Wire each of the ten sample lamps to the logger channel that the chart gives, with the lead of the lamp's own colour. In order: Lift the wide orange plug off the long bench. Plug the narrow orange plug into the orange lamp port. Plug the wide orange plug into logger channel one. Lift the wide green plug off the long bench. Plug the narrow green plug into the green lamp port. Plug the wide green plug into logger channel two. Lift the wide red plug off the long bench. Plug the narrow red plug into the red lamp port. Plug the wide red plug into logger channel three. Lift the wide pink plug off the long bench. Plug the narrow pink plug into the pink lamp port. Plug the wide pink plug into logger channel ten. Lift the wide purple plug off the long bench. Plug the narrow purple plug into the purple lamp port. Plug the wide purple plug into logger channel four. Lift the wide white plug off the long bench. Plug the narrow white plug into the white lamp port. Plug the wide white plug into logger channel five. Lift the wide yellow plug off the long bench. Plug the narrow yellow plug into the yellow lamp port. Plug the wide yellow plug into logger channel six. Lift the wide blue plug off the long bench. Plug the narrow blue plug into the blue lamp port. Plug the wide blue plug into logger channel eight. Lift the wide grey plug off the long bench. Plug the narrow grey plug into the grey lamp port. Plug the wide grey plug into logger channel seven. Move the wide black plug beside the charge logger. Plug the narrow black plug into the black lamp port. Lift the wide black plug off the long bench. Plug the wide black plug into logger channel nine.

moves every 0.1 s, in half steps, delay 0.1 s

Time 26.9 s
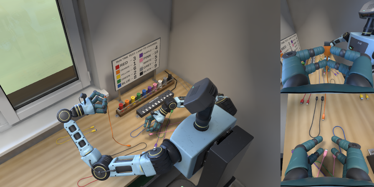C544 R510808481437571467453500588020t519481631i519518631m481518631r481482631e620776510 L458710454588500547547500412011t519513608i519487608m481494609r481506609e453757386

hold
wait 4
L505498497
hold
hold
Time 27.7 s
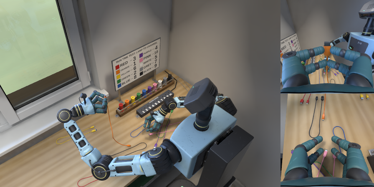C544 R510808481438571467453500588020t519481631i519518631m481518631r481482631e620776510 L458710454588500547547500412011t519513608i519487608m481494609r481506609e453757386

hold
hold
hold
hold
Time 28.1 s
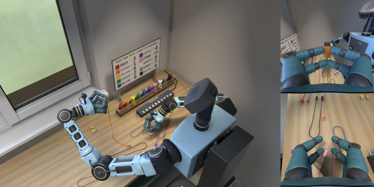C544 R510808481438571467453500588020t519481631i519518631m481518631r481482631e620776510 L458710453588500547547500412011t519513608i519487608m481494609r481506609e453757386

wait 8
R495498494499502498500
R485500487499502494500
R464502475498506486500
R448502465499508479500
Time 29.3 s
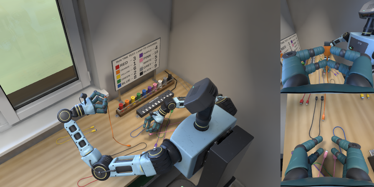C544 R508808480439572467454501589020t519481631i519518631m481518631r481482631e618777510 L458710453588500547547500412011t519513608i519487608m481494609r481506609e453757386

R433504457501510473500
R428504450504512471500
R424504447510512469500
R425502445514514469500
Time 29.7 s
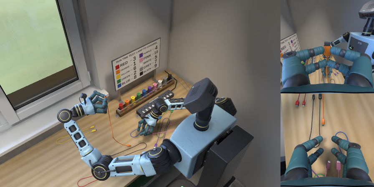C544 R498809474448580470459508591020t519481631i519518631m481518631r481482631e603779508 L458710453588500547547500412011t519513608i519487608m481494609r481506609e453757386

R425502445519514471500
R427504444523516474500
R427504444528516476500
R427506444532518478500
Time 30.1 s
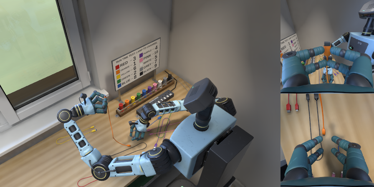C544 R486811466460590481467505594020t519481631i519518631m481518631r481482631e581776503 L458710453588500547547500412011t519513608i519487608m481494609r481506609e453757386

R430508447533518482500
R435512451534518488500e399454417
R450520464528514493500
R464526480521510497500
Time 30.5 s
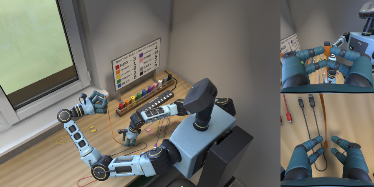C544 R475813458470595500476492597020t519481631i519518631m481518631r481482631e563770491 L458710453589500547547500411011t519513608i519487608m481494609r481506609e453757386

R478530491
R487530500
R494524501
R496516502
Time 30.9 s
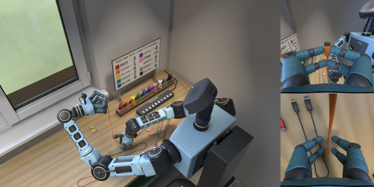C544 R470817457471595508479486597020t519481631i519518631m481518631r481482631e557767484 L458710453588500547547500412011t519513608i519487608m481494609r481506609e453757386

R500510500
hold
hold
hold
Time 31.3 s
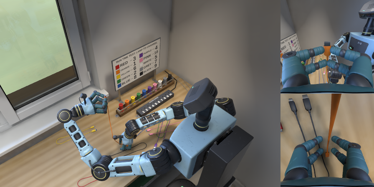C544 R470819457471595508479486597020t519481631i519518631m481518631r481482631e556768483 L458710453588500547547500412011t519513608i519487608m481494609r481506609e453757386

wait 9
R503496501491496500500
R504496503484490499500
R504496505475486499500
R504496505472486498500
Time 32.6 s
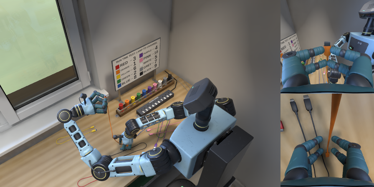C544 R470819457471596504477489597020t519481631i519518631m481518631r481482631e557768484 L458710453588500547547500412011t519513608i519487608m481494609r481506609e453757386

R504496505479490499500
R503496501488494499500
R504498498
Rt500505500i500495500m500495500r500505500
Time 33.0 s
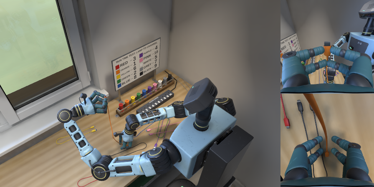C544 R470819457472596491471501596020t519481631i519518631m481518631r481482631e559769486 L458710453588500547547500412011t519513608i519487608m481494609r481506609e453757386

hold
Rt500505500i500495500m500495500r500505500
Rt500505500i500494500m500494500r500506500
Rt500505500i500495500m500495500r500505500
